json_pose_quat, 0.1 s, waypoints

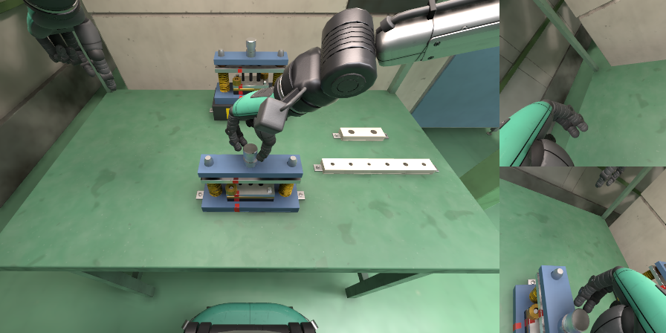R 407 -1 177, 0 3 -100, 63 78 2, 33, tips 15 23 125, 24 71 126, 6 71 125, -10 40 65, -22 39 59. L 521 284 260, -1 1 -100, -71 -71 0, 62, tips 15 -8 124, 23 -85 125, 6 -86 126, -10 -40 66, -21 -39 60. Base. Head 0 44. Camera 137 0 465, 62 0 -78, 0 -100 0
{"right": {"position": [0.407, -0.001, 0.177], "rotation": [0.006, -0.333, -0.943, -0.012], "gripper": 0.033, "thumb": [0.015, 0.023, 0.125], "index": [0.024, 0.071, 0.126], "middle": [0.006, 0.071, 0.125], "ring": [-0.010, 0.040, 0.065], "little": [-0.022, 0.039, 0.059]}, "left": {"position": [0.521, 0.284, 0.260], "rotation": [0.002, -0.924, 0.382, 0.004], "gripper": 0.062, "thumb": [0.015, -0.008, 0.124], "index": [0.023, -0.085, 0.125], "middle": [0.006, -0.086, 0.126], "ring": [-0.010, -0.040, 0.066], "little": [-0.021, -0.039, 0.060]}, "base": [0.000, 0.000, 0.000], "head": [0.001, 0.771]}

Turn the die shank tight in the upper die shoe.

{"right": {"position": [0.408, -0.002, 0.176], "rotation": [0.008, -0.177, -0.984, -0.011], "gripper": 0.032, "thumb": [0.015, 0.022, 0.125], "index": [0.025, 0.071, 0.126], "ring": [-0.010, 0.041, 0.065], "little": [-0.021, 0.039, 0.059]}, "left": {"position": [0.521, 0.284, 0.261], "rotation": [0.004, -0.925, 0.379, 0.004], "thumb": [0.015, -0.008, 0.125], "middle": [0.006, -0.085, 0.126]}, "head": [-0.003, 0.771]}
